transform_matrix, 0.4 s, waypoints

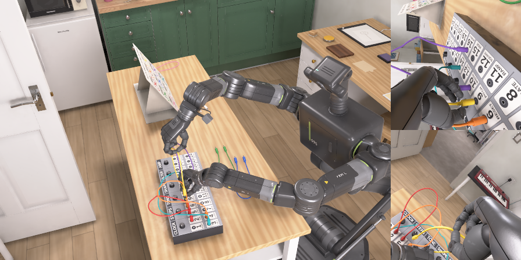R 683 -132 322, 0 0 -100, 100 -1 0, 0, tips 18 40 106, 19 52 108, 7 45 62, -10 43 56, -22 42 51. L 665 -141 98, 58 -16 -80, 27 96 0, 15, tips 15 -31 125, 23 -61 126, 6 -62 125, -10 -40 65, -22 -39 59. Base. Camera 1051 780 1213, -34 -70 -63, -87 49 -6
right matrix: 0.013 1.000 -0.002 0.683 1.000 -0.013 0.005 -0.132 0.005 -0.002 -1.000 0.322; gripper: 0.000; thumb: 0.018 0.040 0.106; index: 0.019 0.052 0.108; middle: 0.007 0.045 0.062; ring: -0.010 0.043 0.056; little: -0.022 0.042 0.051
left matrix: -0.770 0.274 0.577 0.665 0.220 0.962 -0.163 -0.141 -0.599 0.002 -0.800 0.098; gripper: 0.015; thumb: 0.015 -0.031 0.125; index: 0.023 -0.061 0.126; middle: 0.006 -0.062 0.125; ring: -0.010 -0.040 0.065; little: -0.022 -0.039 0.059
base: 0.000 0.000 0.000

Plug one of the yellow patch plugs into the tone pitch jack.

right matrix: 0.013 1.000 -0.002 0.683 1.000 -0.013 0.003 -0.132 0.003 -0.002 -1.000 0.322; thumb: 0.021 0.060 0.092; index: 0.023 0.033 0.093; middle: 0.007 0.045 0.063; ring: -0.011 0.042 0.056
left matrix: -0.770 0.274 0.576 0.665 0.220 0.962 -0.163 -0.141 -0.599 0.001 -0.801 0.098; gripper: 0.016; thumb: 0.014 -0.031 0.125; middle: 0.006 -0.064 0.126; ring: -0.010 -0.040 0.066; little: -0.021 -0.039 0.059
